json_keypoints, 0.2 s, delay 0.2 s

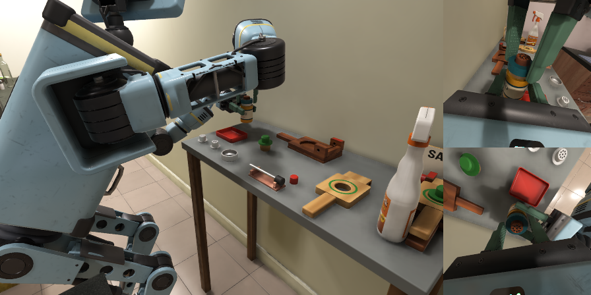R 546 19 131, 0 0 -100, -73 69 1, 49. L 546 15 92, 14 -97 -19, -99 -14 -1, 43. Base. Camera 61 -754 366, 40 82 -42, 89 -46 -4
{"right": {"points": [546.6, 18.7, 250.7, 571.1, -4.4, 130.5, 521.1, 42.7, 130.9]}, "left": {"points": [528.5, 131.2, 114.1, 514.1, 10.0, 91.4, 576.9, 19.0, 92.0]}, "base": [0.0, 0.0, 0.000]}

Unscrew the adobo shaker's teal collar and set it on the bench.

{"right": {"points": [546.2, 18.3, 250.2, 547.2, -15.3, 130.0, 545.0, 53.4, 130.4]}, "left": {"points": [528.3, 131.4, 114.4, 518.6, 10.9, 91.8, 572.0, 18.6, 92.3]}, "base": [0.1, 0.1, 0.000]}
